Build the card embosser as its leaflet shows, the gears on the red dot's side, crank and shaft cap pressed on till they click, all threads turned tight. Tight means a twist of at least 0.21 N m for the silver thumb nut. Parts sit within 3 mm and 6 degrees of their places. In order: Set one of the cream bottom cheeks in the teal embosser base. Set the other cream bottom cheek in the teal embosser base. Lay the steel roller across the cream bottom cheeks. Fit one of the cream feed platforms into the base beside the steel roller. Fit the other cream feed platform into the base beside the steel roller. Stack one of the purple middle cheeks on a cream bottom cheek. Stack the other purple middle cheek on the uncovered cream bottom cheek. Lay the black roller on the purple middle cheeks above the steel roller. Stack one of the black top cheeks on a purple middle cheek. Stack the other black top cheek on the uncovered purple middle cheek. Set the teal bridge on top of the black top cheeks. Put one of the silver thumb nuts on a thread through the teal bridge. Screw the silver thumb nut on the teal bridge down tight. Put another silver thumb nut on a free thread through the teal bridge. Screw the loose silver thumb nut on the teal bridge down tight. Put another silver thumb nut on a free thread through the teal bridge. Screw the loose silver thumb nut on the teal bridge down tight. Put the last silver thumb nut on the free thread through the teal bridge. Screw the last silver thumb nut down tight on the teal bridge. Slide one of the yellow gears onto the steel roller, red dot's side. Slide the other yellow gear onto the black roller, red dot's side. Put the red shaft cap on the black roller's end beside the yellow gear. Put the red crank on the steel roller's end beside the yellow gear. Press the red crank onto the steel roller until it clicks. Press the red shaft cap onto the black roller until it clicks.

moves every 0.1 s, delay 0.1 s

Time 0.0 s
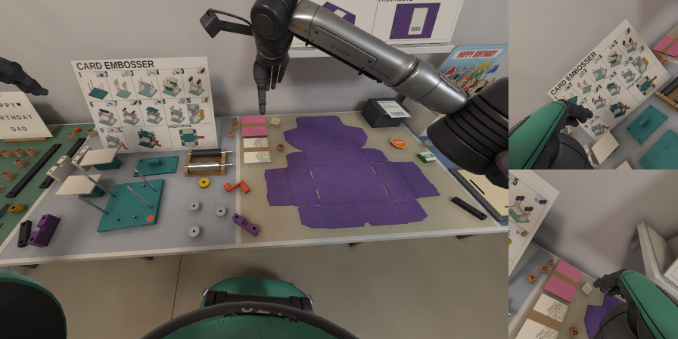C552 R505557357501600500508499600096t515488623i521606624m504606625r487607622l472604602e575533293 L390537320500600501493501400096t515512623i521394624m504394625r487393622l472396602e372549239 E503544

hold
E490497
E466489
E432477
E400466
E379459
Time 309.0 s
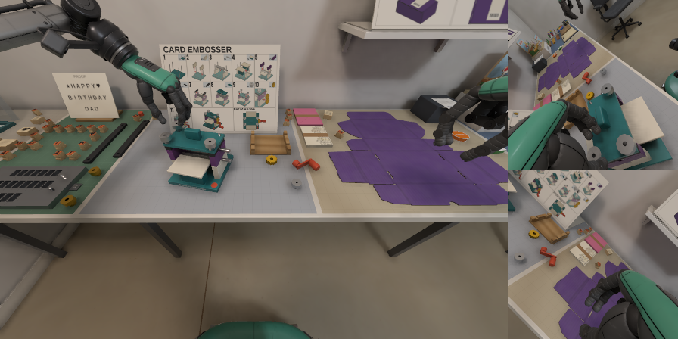C546 R583540305500600500482500598024t515527625i523566626m506567626r490541566l479539559e625527214 L446552349499600499400499501032t515476624i524429626m507430625r490460566l478461560e395513275 E500532

L499499505500481501500
L499500505500481500500
L498500504500480500500
L498500504500480500500
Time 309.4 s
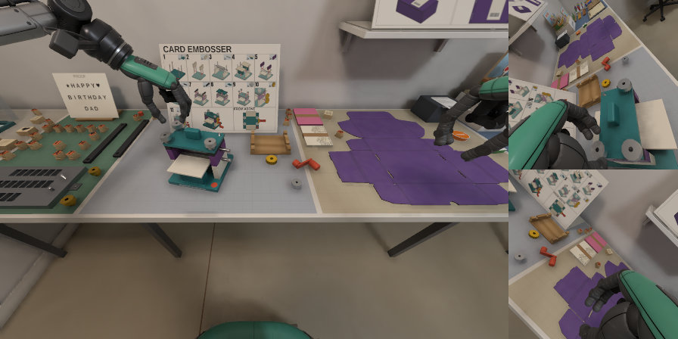C546 R583540305500600500482500598024t515527625i523566626m506567626r490541566l479539559e625527214 L446552350499600499403499477032t515476624i524429626m507430625r490460566l478461560e391511271 E500532

L499499505500481500500
L499499505500481500500e496492492
L499500505500480501500
L499499504500480501500
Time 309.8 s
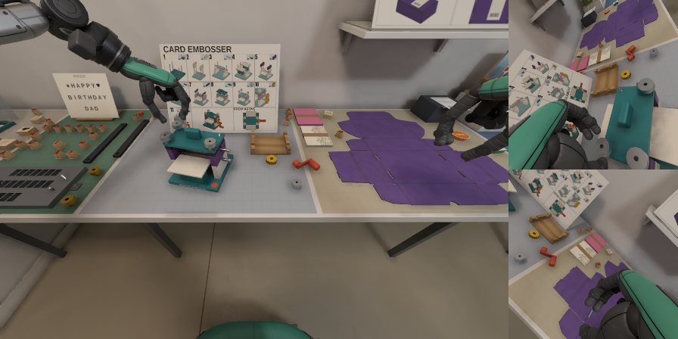C546 R583540305500600500482500598024t515527625i523566626m506567626r490541566l479539559e625527214 L445552353500600498415499448032t515476624i524429626m507430625r490460566l478461560e389510268 E500532

L499500504500481500500
L499499505501481500500
L499500504500483500500
L500499502500490500500
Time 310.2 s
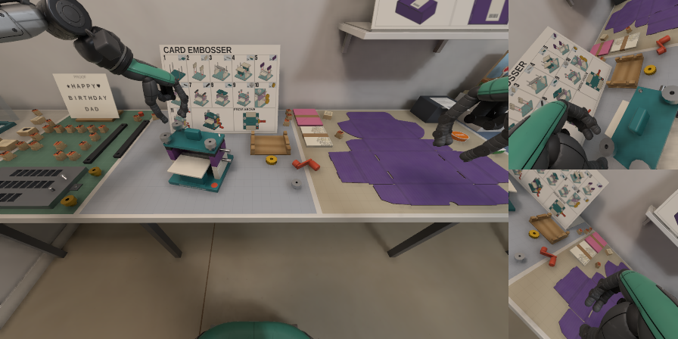C546 R583541305500600500482500598024t515527625i523566626m506567626r490541566l479539559e625527214 L445552355500600498433499426032t515476624i524429626m507430625r490460566l478461560e388507265 E500532

hold
hold
hold
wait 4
L502501496501500500500
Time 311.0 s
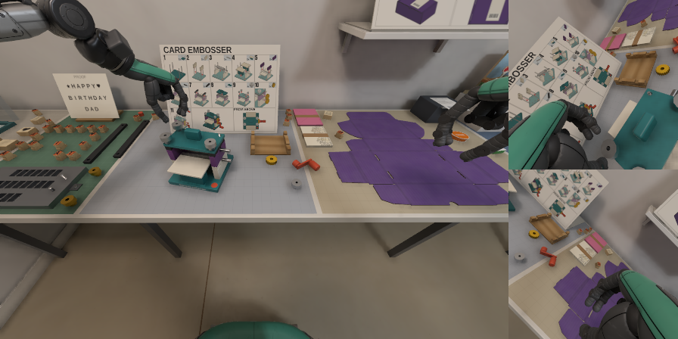C546 R583541305500600500482500598024t515527625i523566626m506567626r490541566l479539559e625527214 L445552355500600498439499420032t515476624i524429626m507430625r490460566l478461560e388506265 E500532

L504503492
L504506492501500500500
L502510496e499499498
L500513499
